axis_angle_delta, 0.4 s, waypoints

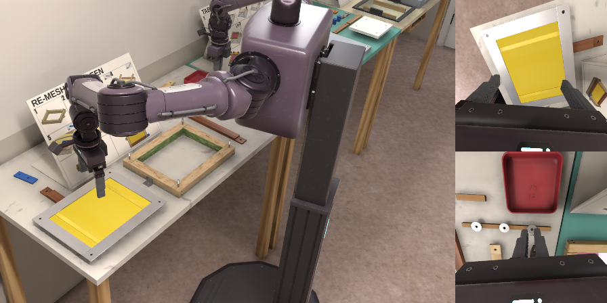R 416 -550 86, 0 1 -100, -13 -99 -1, 10. L 450 303 167, 0 0 -100, 81 -59 0, 110. Base. Camera -221 1226 1131, 24 -76 -61, -93 -35 7

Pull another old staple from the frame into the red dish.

right position: 6.4 -1.9 -2.7; rotation: -0.98 0.17 0.01 0.5; gripper: 0.0
left position: 0.1 0.1 -0.1; rotation: -0.83 0.56 -0.01 0.1
base: 0.0 0.0 0.0
